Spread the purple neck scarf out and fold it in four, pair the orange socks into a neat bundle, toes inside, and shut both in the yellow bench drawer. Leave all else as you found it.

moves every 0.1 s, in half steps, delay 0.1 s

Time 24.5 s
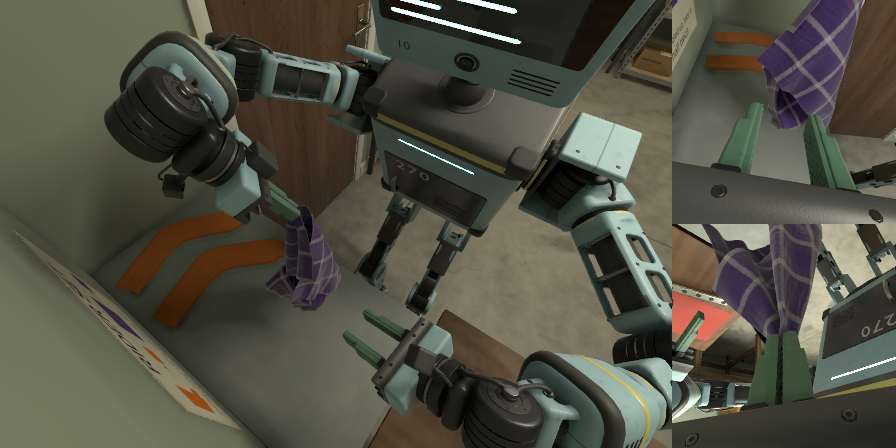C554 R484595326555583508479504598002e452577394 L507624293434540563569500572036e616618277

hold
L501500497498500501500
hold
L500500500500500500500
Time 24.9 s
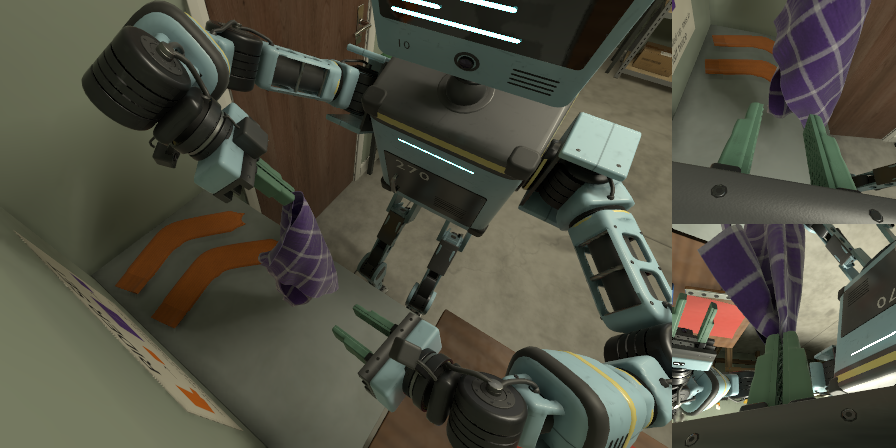C554 R483590326558582504493500600002e452574396 L504623294434541564569500572036e613618277

hold
R500500500
L500500500
hold
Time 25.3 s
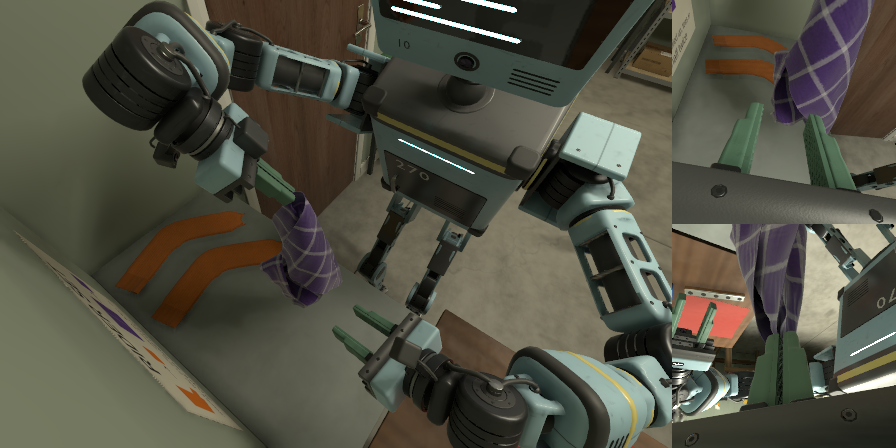C554 R483590326557582504493500600002e452574396 L504623294434541563569500572036e613618277

hold
hold
hold
hold
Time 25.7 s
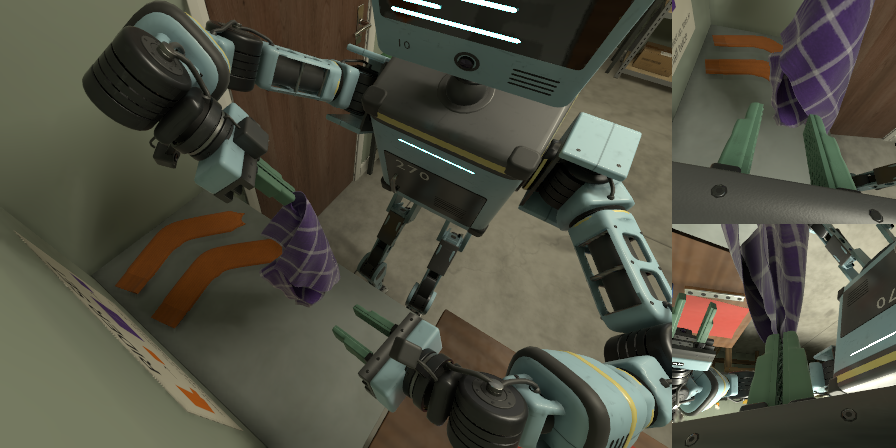C554 R483590326557582504493500600002e452574396 L504623294434541564569500572036e613618277

hold
hold
hold
hold
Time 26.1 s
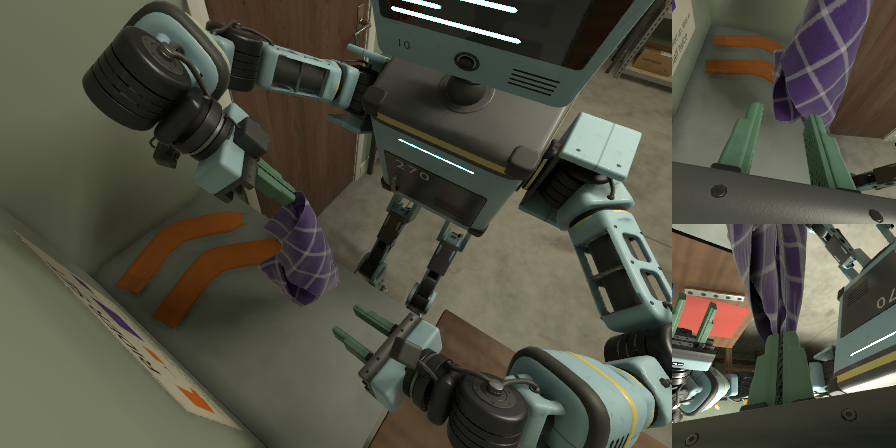C554 R483590326557582504493500600002e452574396 L504623294434541564569500572036e613618277

hold
hold
hold
hold
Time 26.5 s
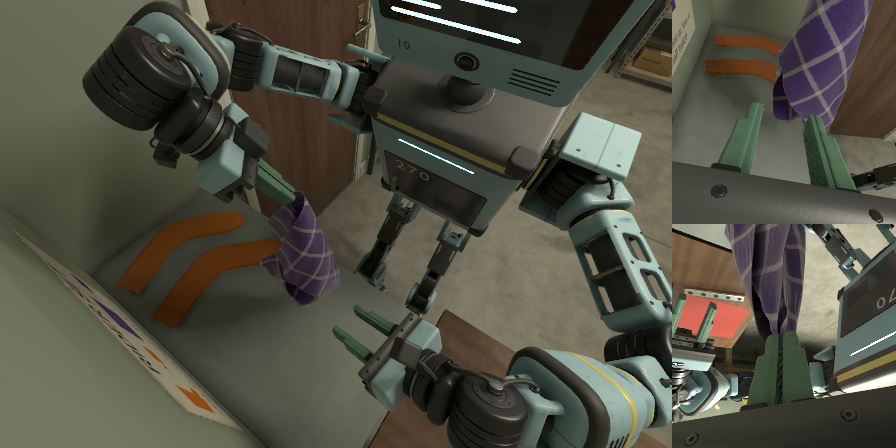C554 R483590326557582504493500600002e452574396 L504623294434541564569500572036e613618277

hold
hold
hold
hold
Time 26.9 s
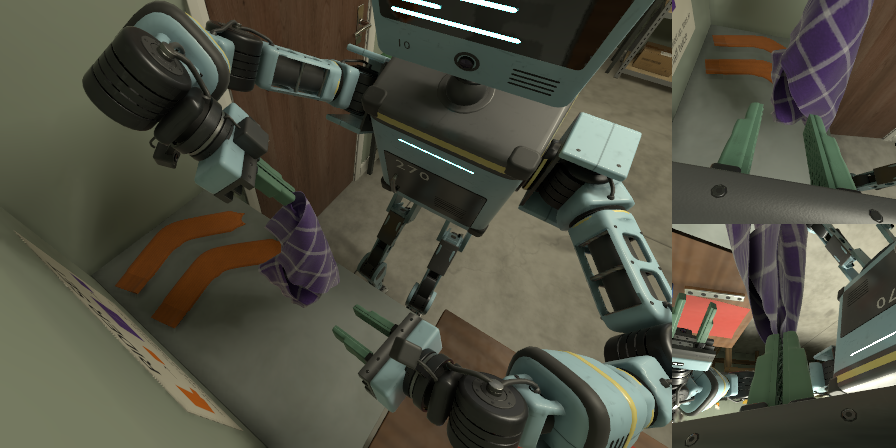C554 R483590326557582504493500600002e452574396 L504623294434541564569500572036e613618277

hold
hold
hold
hold
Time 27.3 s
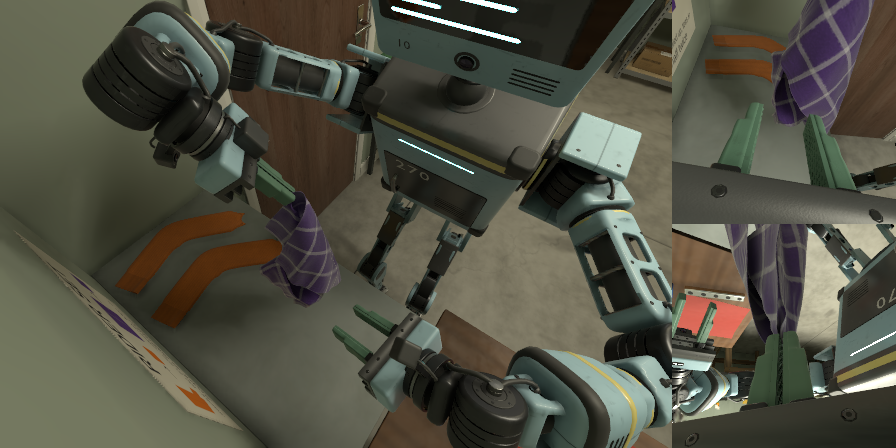C554 R483590326557582504493500600002e452574396 L504623294434541564569500572036e613618277

hold
hold
hold
hold
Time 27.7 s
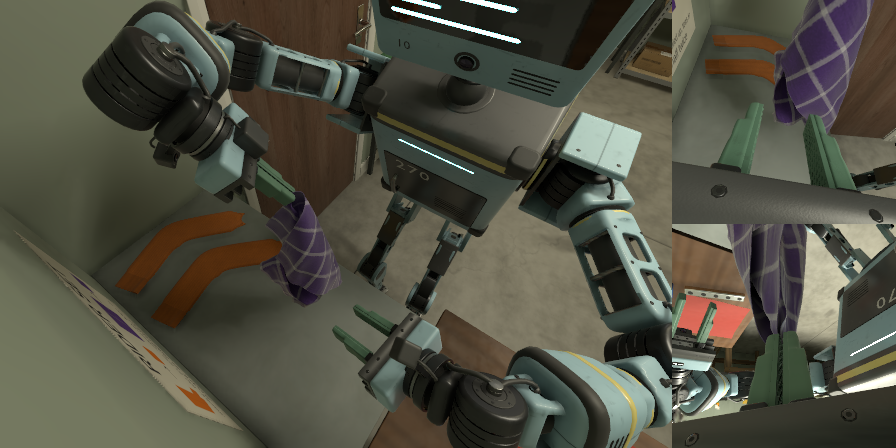C554 R483590326557582504493500600002e452574396 L504623294434541564569500572036e613618277

hold
hold
hold
hold
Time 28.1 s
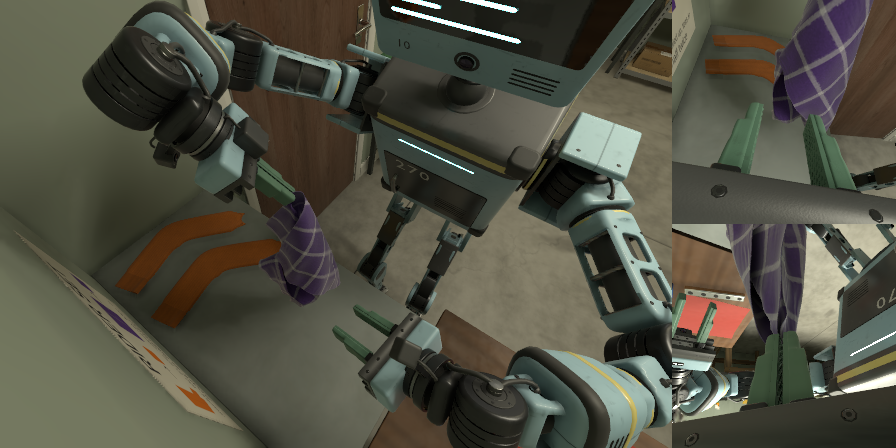C554 R483590326557582504493500600002e452574396 L504623294434541564569500572036e613618277

hold
hold
hold
hold
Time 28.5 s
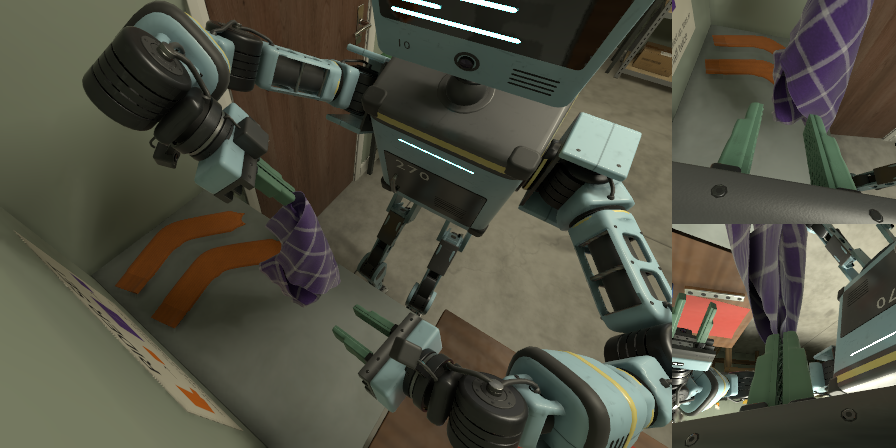C554 R483590326557582504493500600002e452574396 L504623294434541564569500572036e613618277

hold
hold
hold
L510540520502494504503
L518580542506488508505
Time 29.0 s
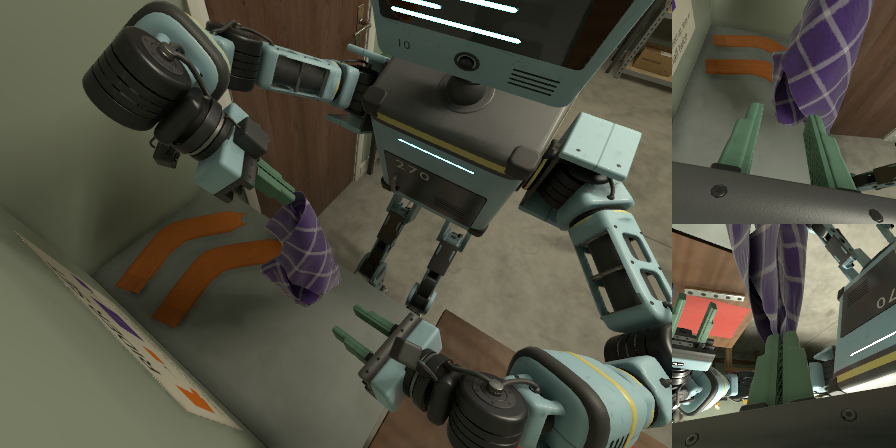C554 R483590326557582504493500600002e452574396 L504623294434541564569500572036e613618277

L522598550507484510500
L522592550506484508500
L522594550506484508500
L522594550507484510504e547550520
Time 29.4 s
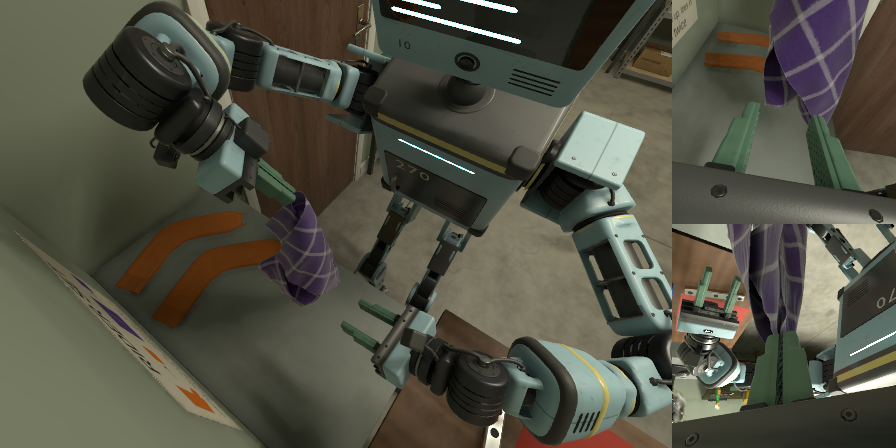C554 R484590326557582504493500600002e452574396 L508642304425534557561501579041e625630279

L519592549507486510500
L515588550506486508500
L504580554505486506500
L489566556503488507500
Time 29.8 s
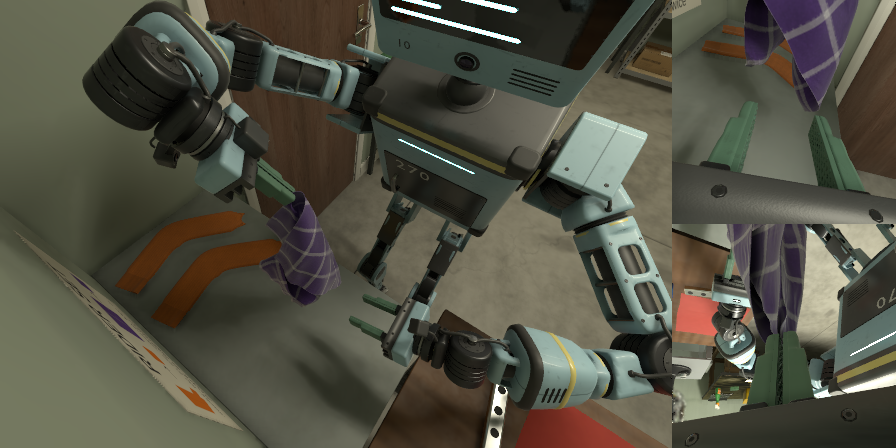C554 R483590326557582504493500600002e452574396 L512662314417526550552501586045e634641284

L476554560503490507500
L465544561504492505500
L459540562504492505500
L460536559503492505500
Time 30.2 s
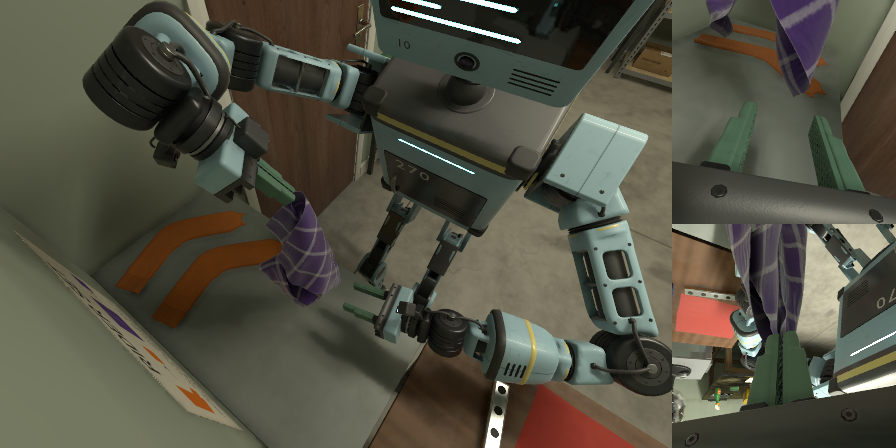C554 R483590326557582504493500600002e452574396 L507674328412520544545500590045e629650286

L477522535501494502500
L494506512
L500500500
hold
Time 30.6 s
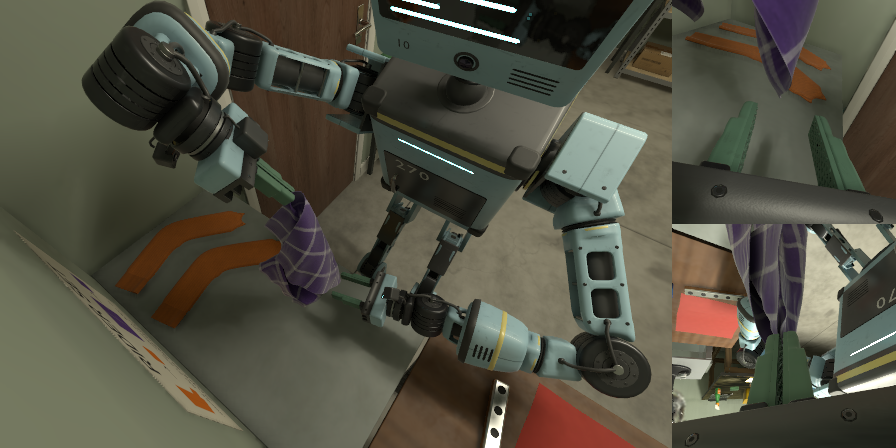C554 R483590326557582504493500600002e452574396 L501679336410517540540500591045e620650285

hold
L465498510500500500495
L433498521
L427502524
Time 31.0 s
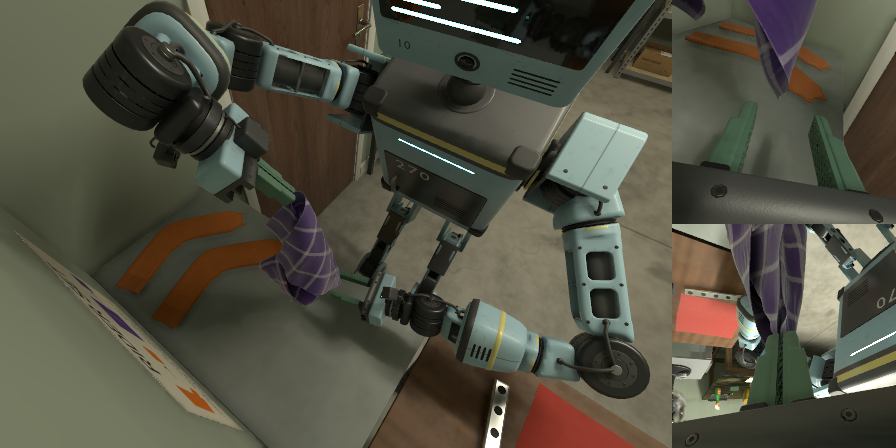C554 R484590326557582504493500600002e452574396 L499679337410517540541500591043e616649285

L443504521
L470502512
hold
hold
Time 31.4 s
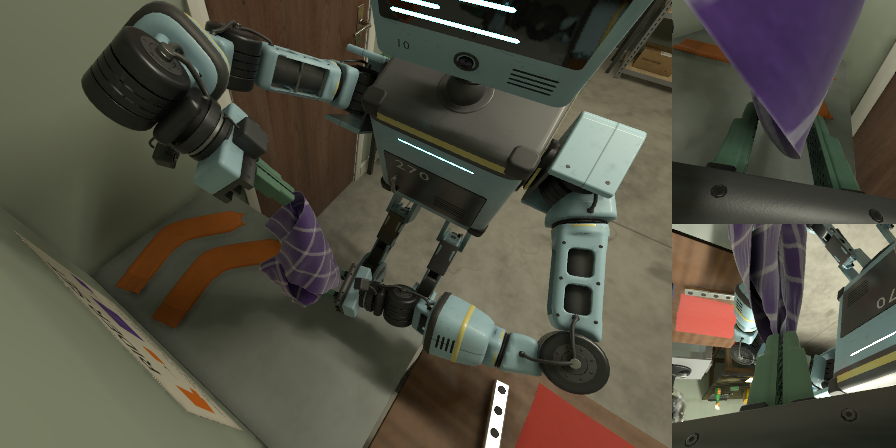C554 R483590326557582504493500600002e452574396 L486679341410517540541500591040e602648286

L500500500500500500487
hold
hold
hold
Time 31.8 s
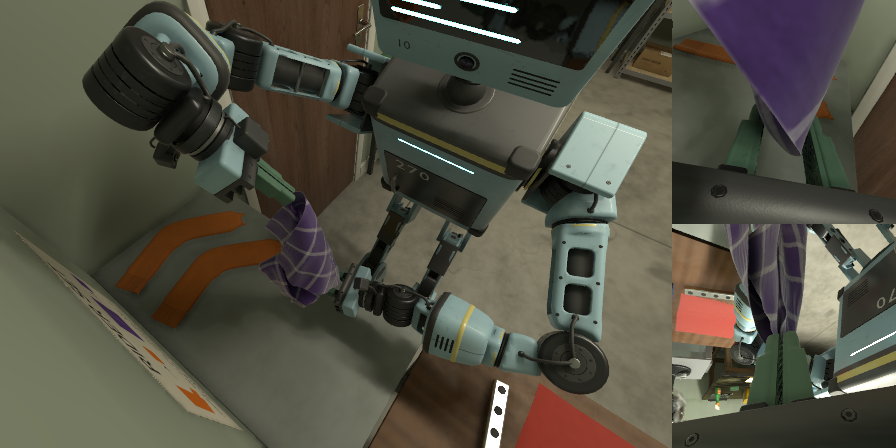C554 R483590326557582504493500600002e452574396 L486679341410517540541500591027e601648286

L500500500500500500487
hold
hold
hold
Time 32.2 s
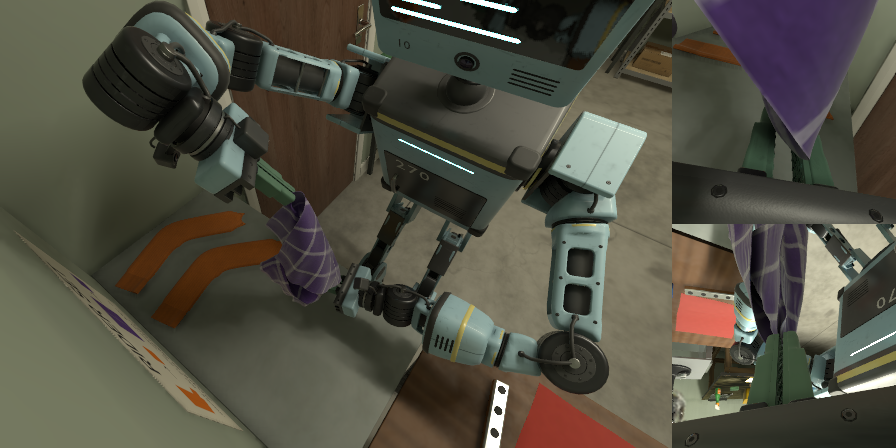C554 R483590326557582504493500600002e452574396 L486679341410517540541500591014e601648286

hold
hold
hold
hold
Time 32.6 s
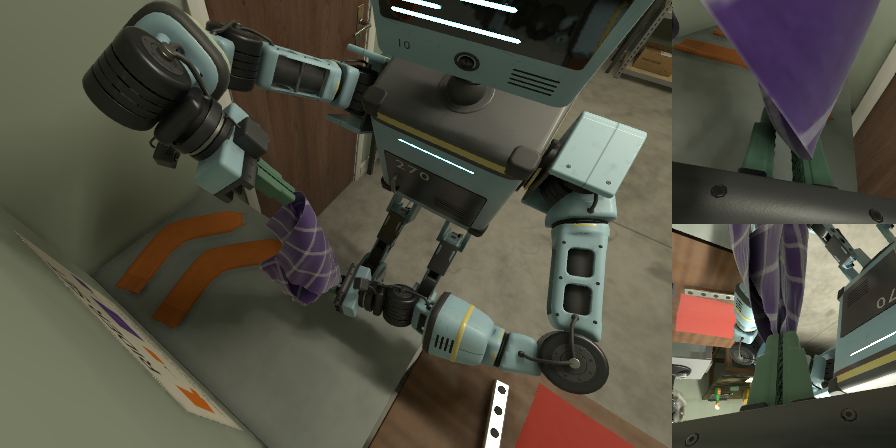C554 R483590326557582504493500600002e452574396 L486679341410517540541500591014e601648286

hold
hold
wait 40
L500500500500500500493
L500500500500500500493
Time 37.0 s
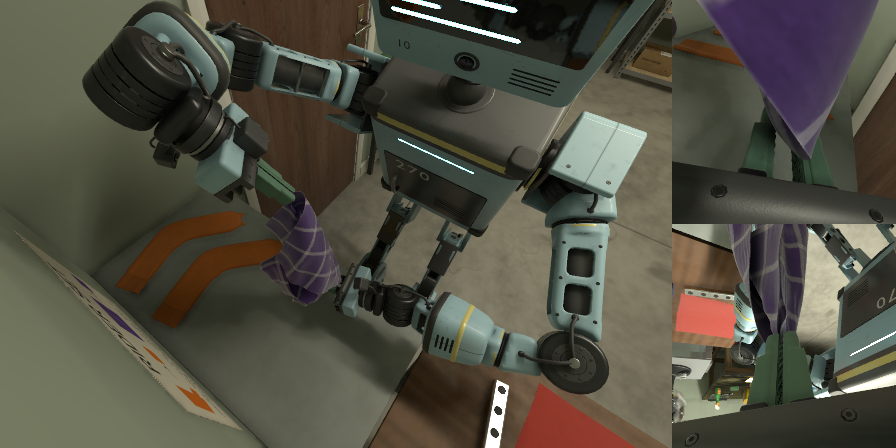C554 R483590326557582504493500600002e452574396 L486679341410517540541500591014e601648286

L500500500500500500495
hold
hold
hold
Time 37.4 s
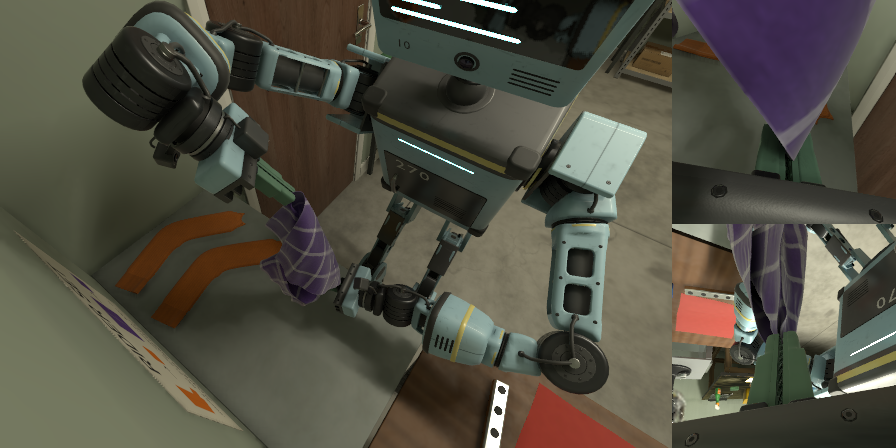C554 R483590326557582504493500600002e452574396 L486679341410517540541500591002e601648286

hold
hold
hold
hold
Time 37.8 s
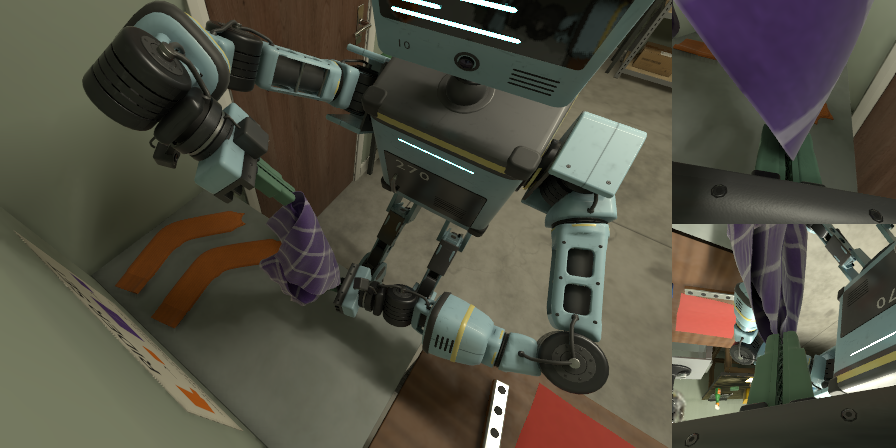C554 R483590326557582504493500600002e452574396 L486679341410517540541500591002e601648286

hold
R486508509487490504500 L518480482494502492500
R474516515471480509500 L537458462489502481500
R467518520465476510500 L546448452487502477500
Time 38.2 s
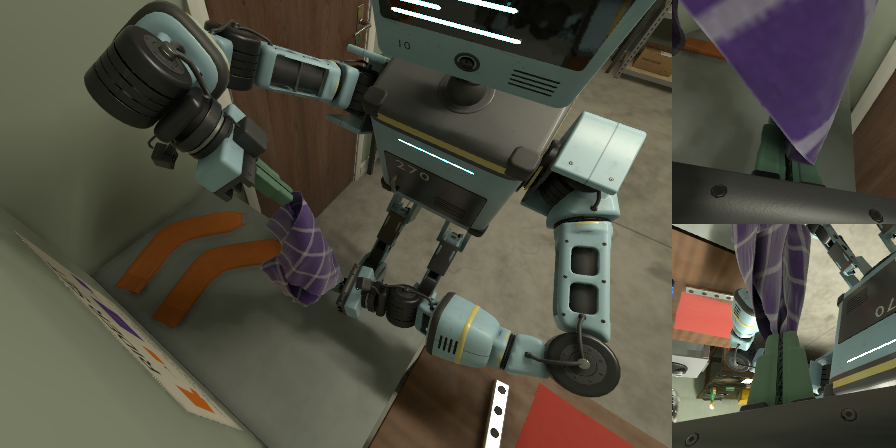C554 R481591327555583501487507599002e451575397 L489676339411522540541501591002e601643284

R466520521465474510500 L547446451486504476500
R466520521461472512500 L550442447485504474500
R464522522458470514500 L555436443484504472500
R463522524457468512500 L560432440483504470500
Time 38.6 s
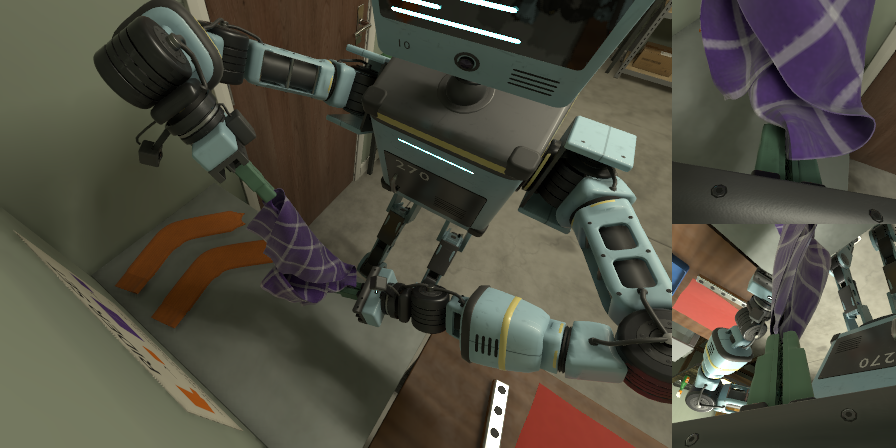C554 R474595332549586488465532588002e444579408 L500664328418542539544503590002e605609278

R462524523455466513500 L562428439483504468500
R464530522453466514500 L562424439483504468500
R468536517451464514500 L554424445483504468500
R474540515451464514500 L542422453483504468500e531420545
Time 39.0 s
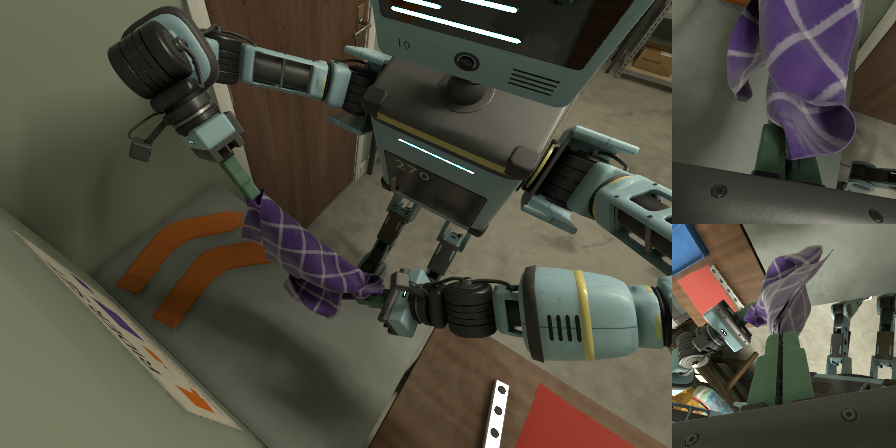C554 R466602337546584470441554560002e437587421 L513648315431563534547504588002e616579284

R478546510452464512500 L526424466484504468500e515444535
R483552506452464512500 L512424474483504470500e498458528
R487560502451466514500 L500422482483506470500e482466522
R494566501451466514500 L495422489483504470500e467474518
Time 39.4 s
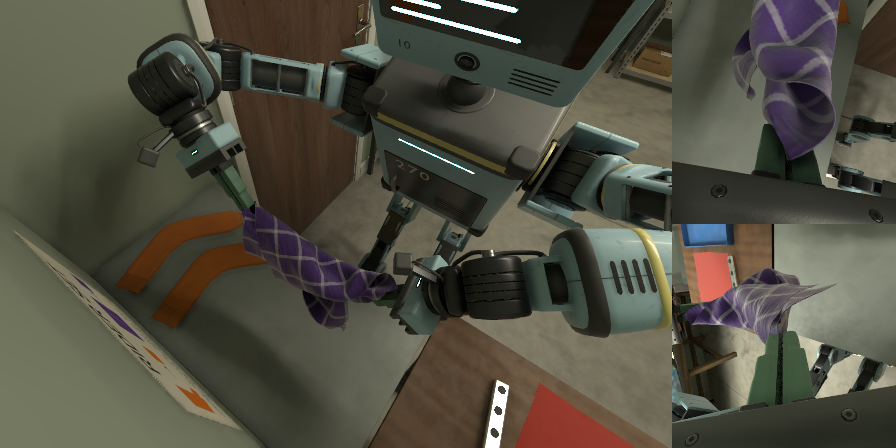C554 R462612339549574454424562519002e432599434 L518632308448581527551504586002e620565293

R497568499453464514500 L494422492483504470500e461478516
R497568499451464514500 L493420490484504472500e455480517
R496568497451464514500 L491422491484504472500e450486515
R499570498451464514500 L492422493484504472500e443490516
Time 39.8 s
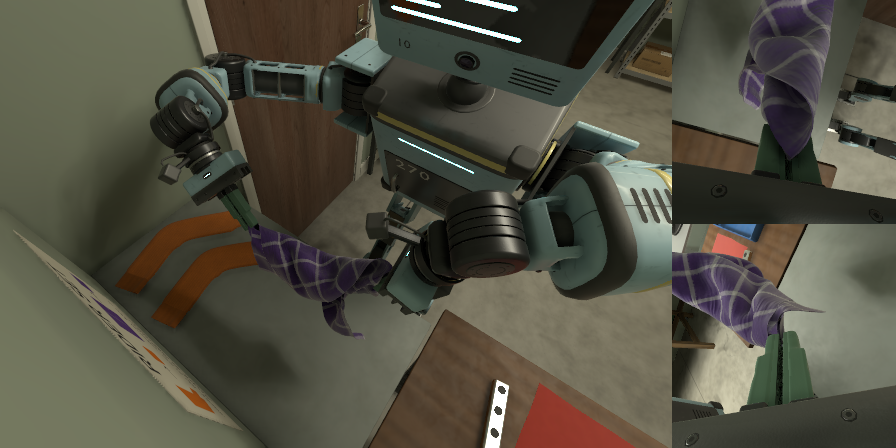C554 R461627339555561443418552476002e432611444 L516614306468593518554503584002e613560296

R505570496453464514500 L492426493485504474500e440492518
R512568492455466513500 L491434495485504474500e435496518
R526570481460470513500 L489444501487504477500e438494523
R541572469467476509500 L485454505490504485500
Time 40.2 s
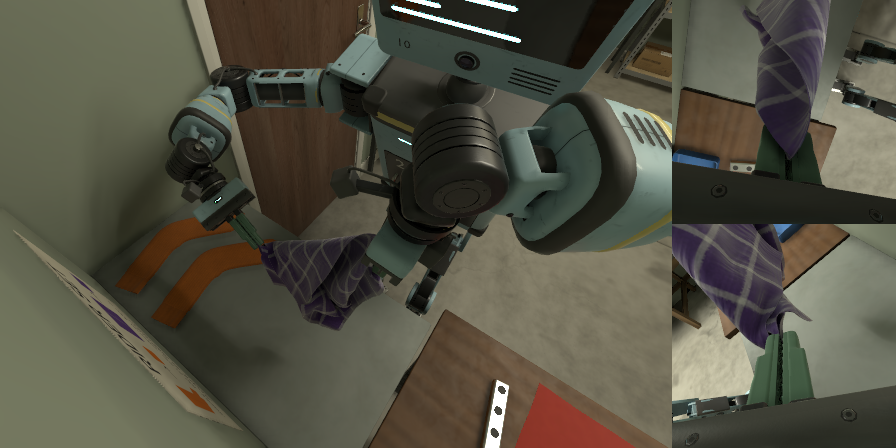C554 R463642337565546440425530441002e433621447 L515598305487599508557501582002e599558300

R553574461471478509500 L484462508493502490500
R557570457473480509500 L482466509494502492500
R561572455475482508500e511550448 L482470509493502490500
R561572455475482508516 L481470511493502490500
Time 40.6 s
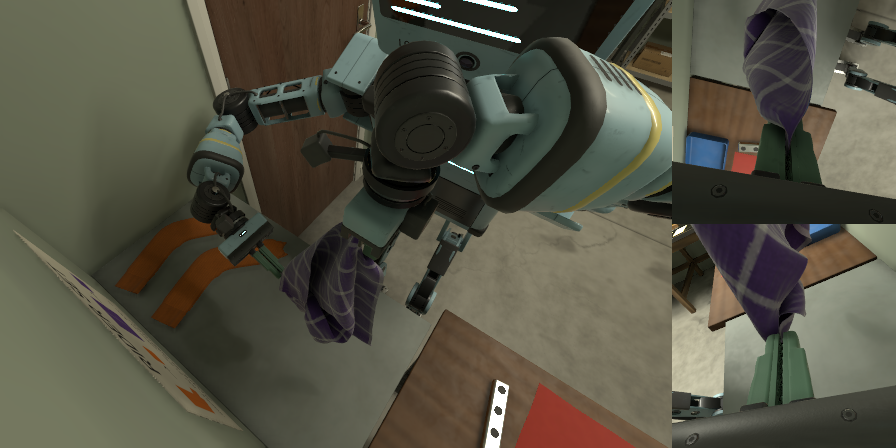C554 R475658328573538443435511425002e434633439 L511590307495600503559501581002e589556307

R544554468481486507500 L486478509497500493500
R519524489491494504500 L495490503498500496500
hold
R500498500500500500518 L501500502
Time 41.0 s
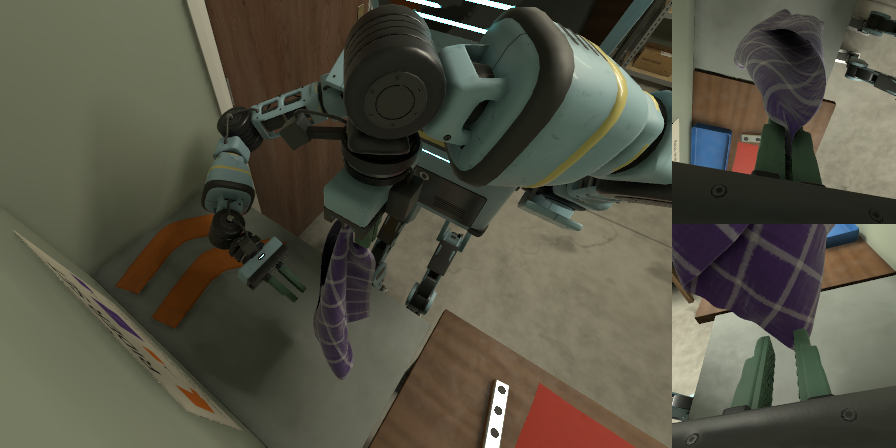C554 R483667323576534445441500419018e436642431 L509587308500600500559500581002e582555312

R500500500
hold
hold
hold
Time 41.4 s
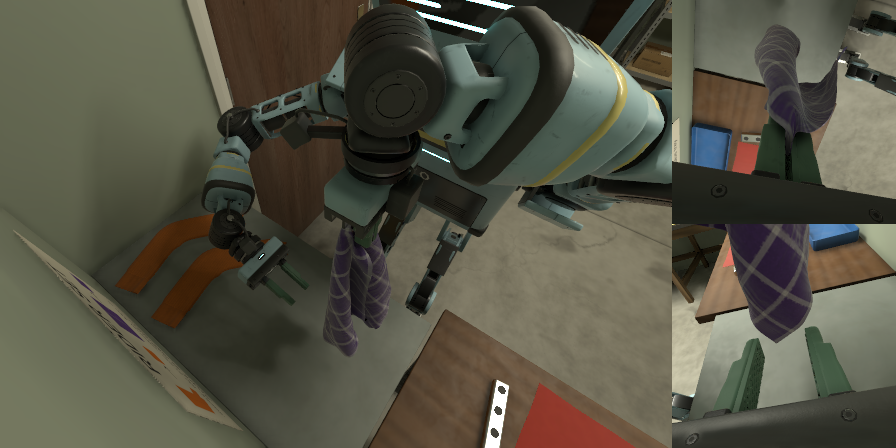C554 R483667323576534445441500419036e436642431 L509587308500600500559500581002e582555312

R484486508
R461464521
R446448530
R443446534
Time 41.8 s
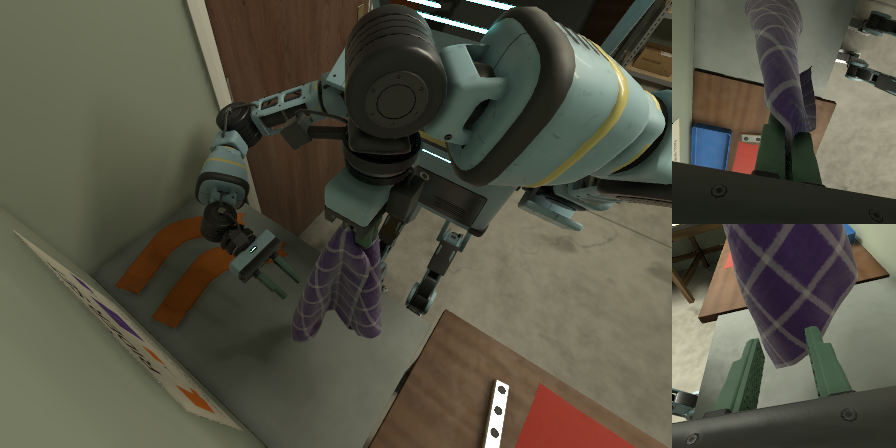C554 R477662326576534445441500419036e436640433 L509587308500600500559500581002e582555312

R445446533
R446446530
R459460522
R483484510
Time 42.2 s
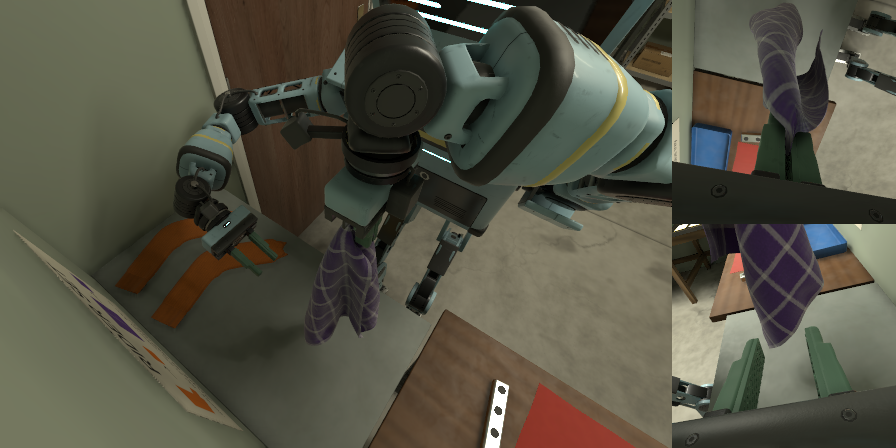C554 R465651333576534444441500419036e434634440 L509587308500600500559500581002e582555312

hold
hold
hold
hold
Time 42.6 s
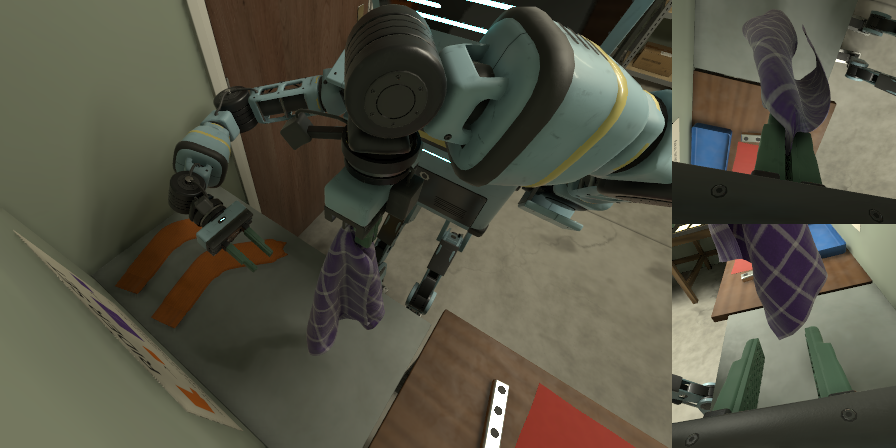C554 R464650334576534445441500419036e434633441 L509587308500600500559500581002e582555312

hold
hold
hold
hold
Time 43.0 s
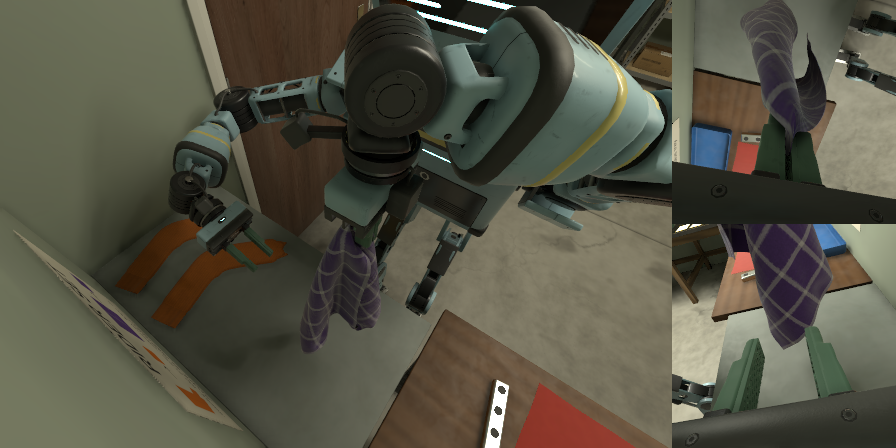C554 R464650334576534445441500419036e434633441 L509587308500600500559500581002e582555312

hold
hold
hold
hold
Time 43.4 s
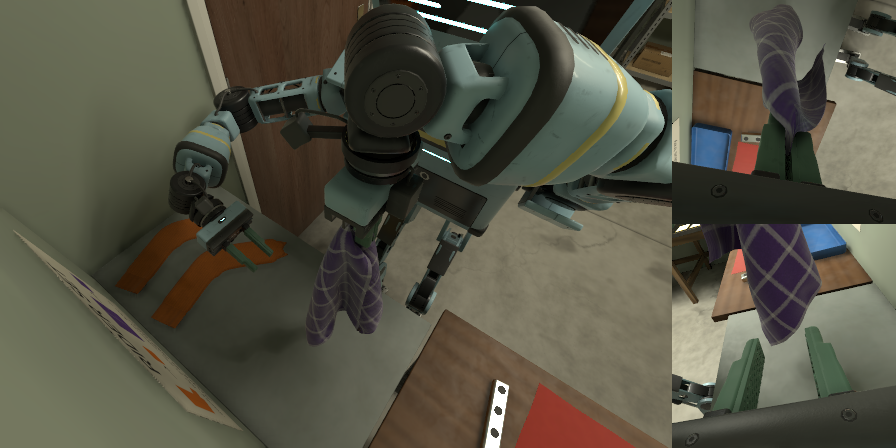C554 R464650334576534445441500419036e434633441 L509587308500600500559500581002e582555312

hold
hold
hold
hold
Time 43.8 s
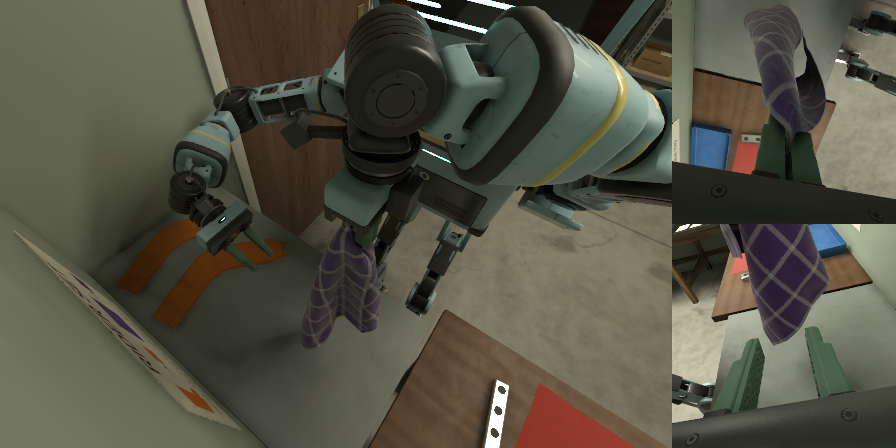C554 R464650334576534445441500419036e434633441 L509587308500600500559500581002e582555312

hold
hold
hold
hold
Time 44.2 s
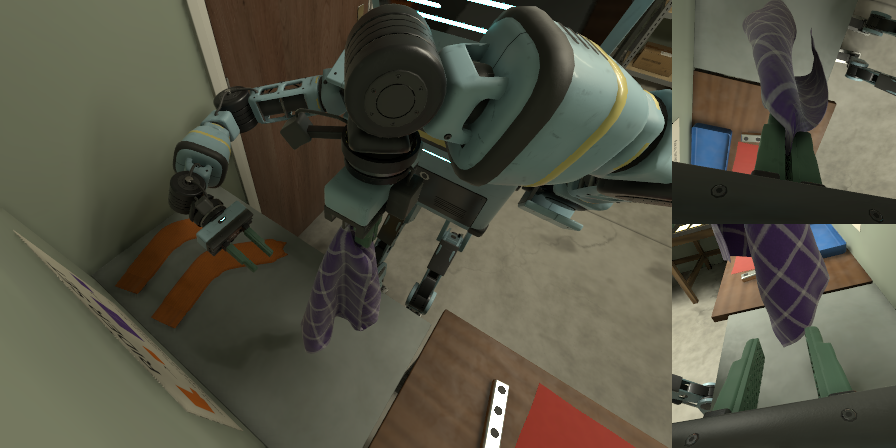C554 R464650334576534445441500419036e434633441 L509587308500600500559500581002e582555312

hold
hold
hold
hold
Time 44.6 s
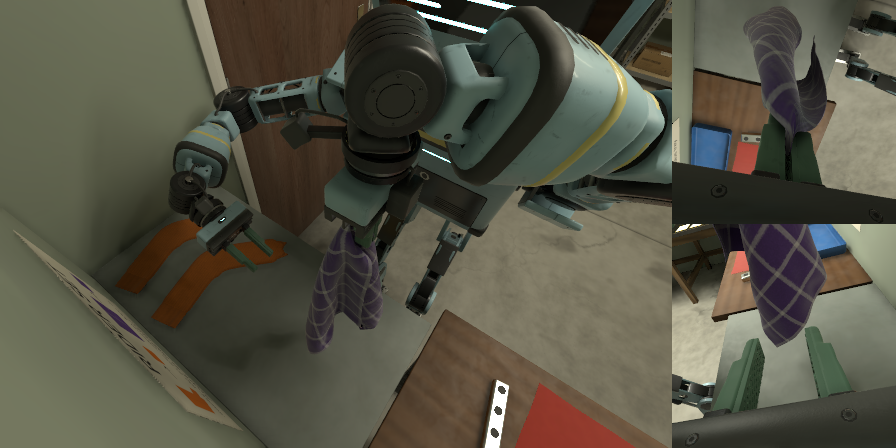C554 R464650334576534445441500419036e434633441 L509587308500600500559500581002e582555312

hold
hold
hold
hold
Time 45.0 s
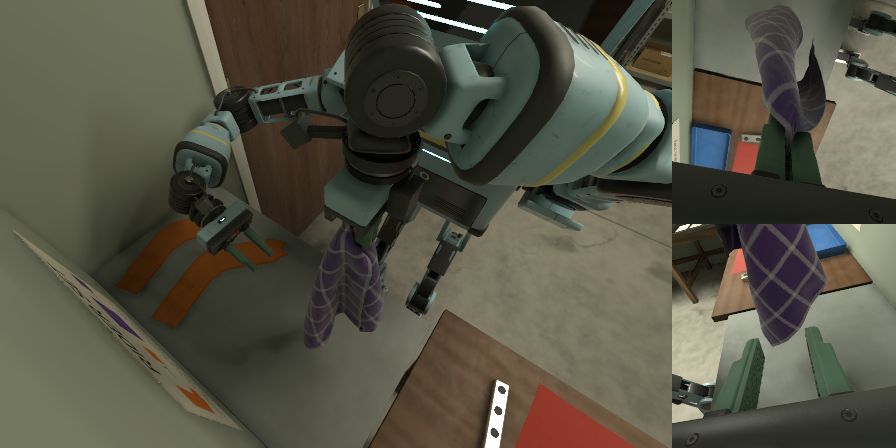C554 R464650334576534445441500419036e434633441 L509587308500600500559500581002e582555312

hold
hold
hold
hold
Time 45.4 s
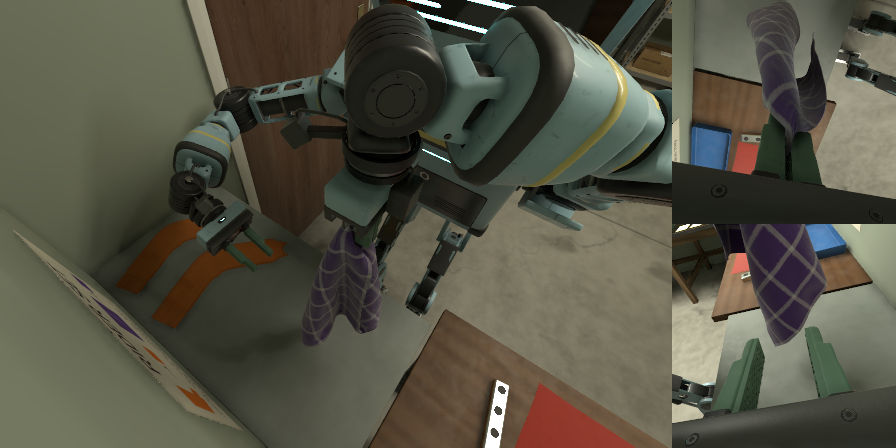C554 R464650334576534445441500419036e434633441 L509587308500600500559500581002e582555312

hold
hold
hold
hold
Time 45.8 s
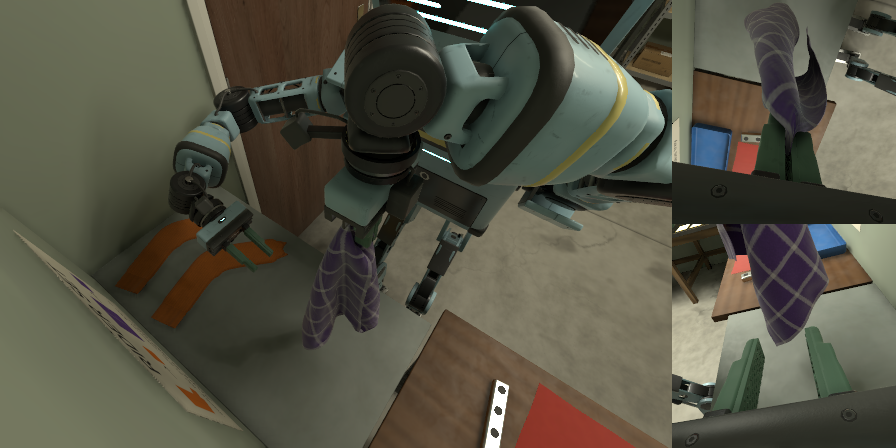C554 R464650334576534445441500419036e434633441 L509587308500600500559500581002e582555312

hold
hold
hold
hold
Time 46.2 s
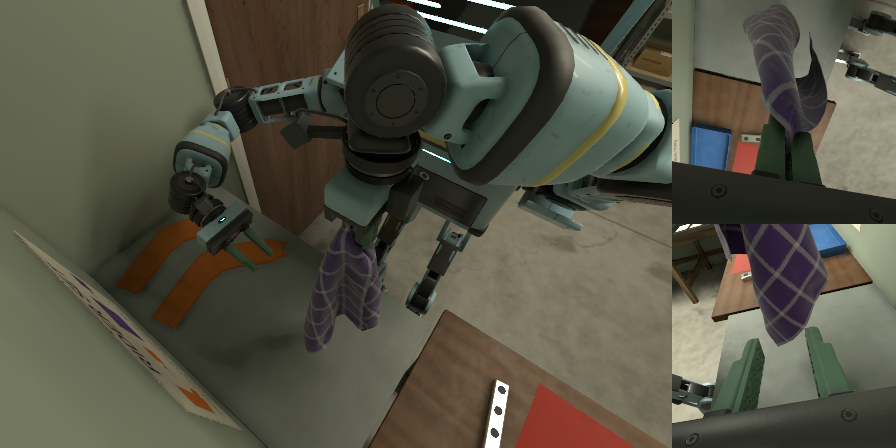C554 R464650334576534445441500419036e434633441 L509587308500600500559500581002e582555312

hold
hold
hold
hold
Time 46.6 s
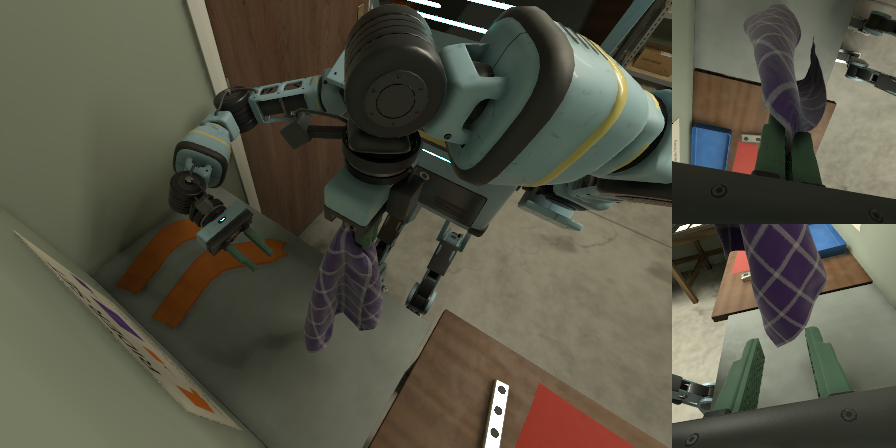C554 R464650334576534445441500419036e434633441 L509587308500600500559500581002e582555312

hold
hold
hold
hold
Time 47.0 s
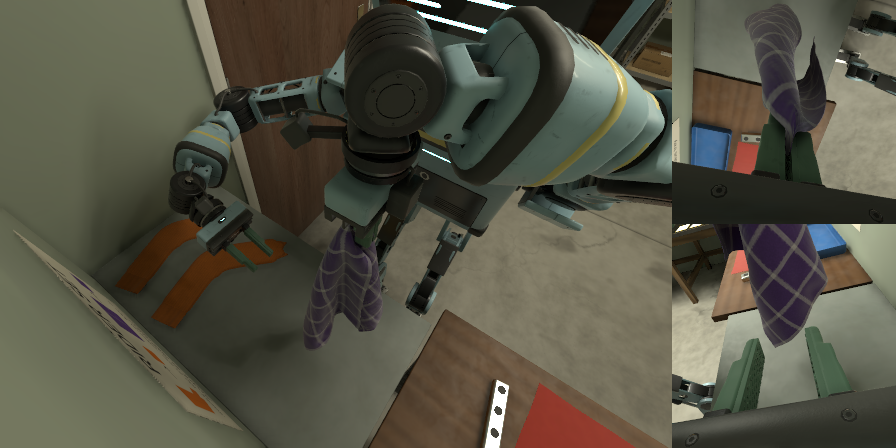C554 R464650334576534445441500419036e434633441 L509587308500600500559500581002e582555312

hold
hold
hold
hold
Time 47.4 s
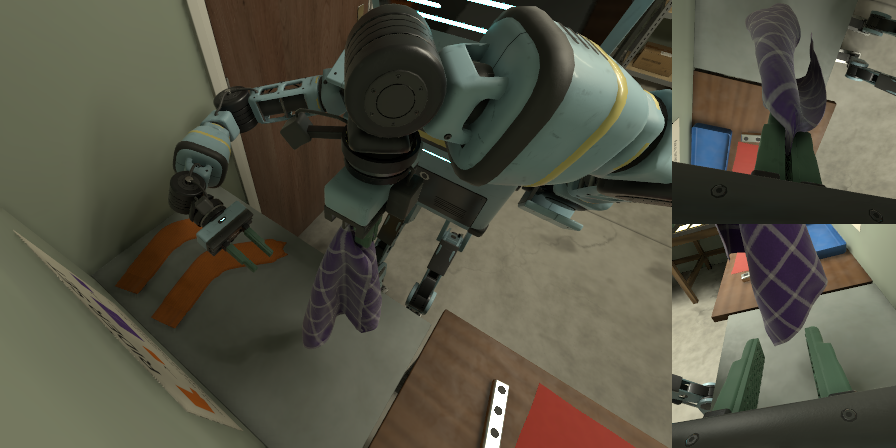C554 R464650334576534445441500419036e434633441 L509587308500600500559500581002e582555312

hold
hold
hold
hold
R526484494502494504500
